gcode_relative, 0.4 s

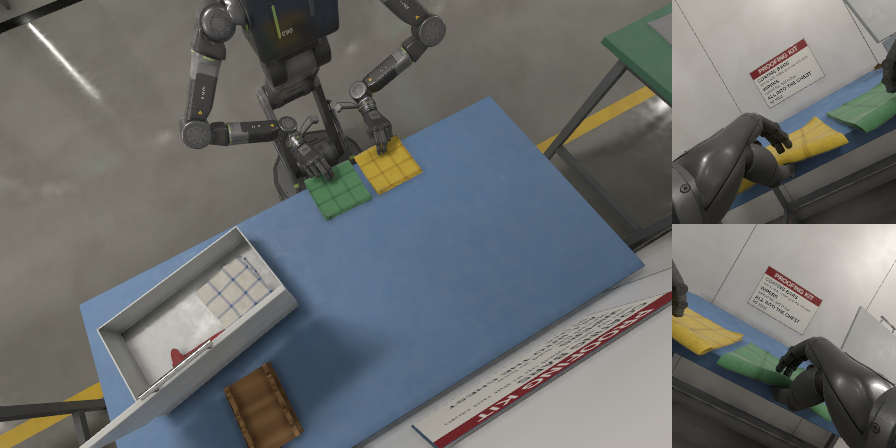R 393 -108 861, 70 17 -70, 71 0 71, 19, tips 15 30 124, 24 65 125, 6 63 125, -10 40 66, -21 39 59. L 395 98 861, 70 -17 -70, -71 0 -71, 19, tips 15 -30 124, 24 -64 125, 6 -64 125, -10 -40 66, -21 -39 60. Base. Camera 1015 -341 2019, -36 13 -92, 49 87 -6

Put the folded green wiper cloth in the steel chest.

T1 G91 G1 X-2.5 Y-0.1 Z2.5 A0.0 B0.0 C0.0 S13.0
T1 M100 (thumb) 0.0 -3.5 0.1
T1 M100 (index) 0.0 -6.7 0.0
T1 M100 (middle) 0.0 -8.0 0.2
T2 G91 G1 X-1.8 Y0.2 Z2.3 A0.0 B0.0 C0.0 S6.4
T2 M100 (thumb) -0.2 -1.8 0.1
T2 M100 (index) 0.0 7.5 0.1
T2 M100 (middle) 0.0 6.0 0.1
